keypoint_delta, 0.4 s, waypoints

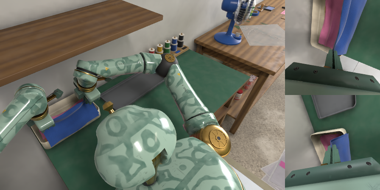R -241 561 556, -26 92 28, 65 39 -66, 3. L -372 560 427, -27 92 29, 64 39 -66, 3. Base. Camera 1480, 0 69 72, 100 0 0

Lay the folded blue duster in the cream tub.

R459523543518513480526509473 L457522544527510472519514480 B500500500
